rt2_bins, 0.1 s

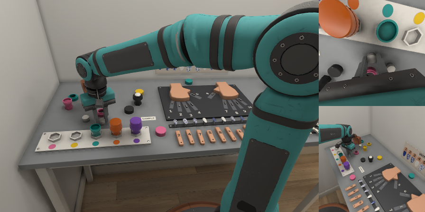R 351 478 21, 0 0 -100, -60 80 0, 25. Camera -226 234 527, 81 3 -59, 8 -100 5

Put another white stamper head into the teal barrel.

0 128 128 128 128 128 128 207
